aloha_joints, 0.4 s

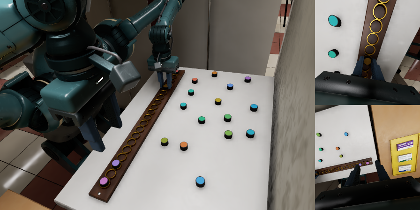R joints 154 48 -125 87 -51 109 -148, 399 -311 280, 0 0 -100, 0 -100 0, 44. L joints 122 51 -109 139 108 -79 -7, 287 165 35, 0 0 -100, -100 0 0, 22. Torso joints 249. Base. Camera 607 -492 532, -38 67 -63, 91 40 -12
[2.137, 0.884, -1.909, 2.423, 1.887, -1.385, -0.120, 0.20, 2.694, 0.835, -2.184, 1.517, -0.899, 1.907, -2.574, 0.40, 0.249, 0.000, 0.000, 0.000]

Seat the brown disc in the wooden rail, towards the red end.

[2.133, 0.884, -1.912, 2.425, 1.880, -1.381, -0.118, 0.34, 2.694, 0.835, -2.184, 1.517, -0.899, 1.907, -2.575, 0.40, 0.249, 0.000, 0.000, 0.000]
